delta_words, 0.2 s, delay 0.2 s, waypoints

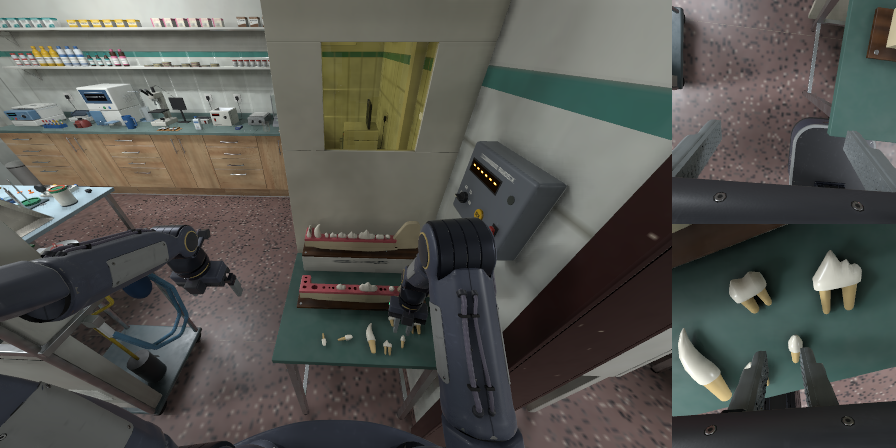R 219 738 366, -5 99 -17, 96 0 -26, 28. L -326 526 368, 0 98 17, 100 0 -1, 110. Base. Camera 790, 0 62 78, 100 0 0

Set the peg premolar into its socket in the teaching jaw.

R right 17 tipaway 2 cw 1 tipright 1 L left 1 down 1 B500500500
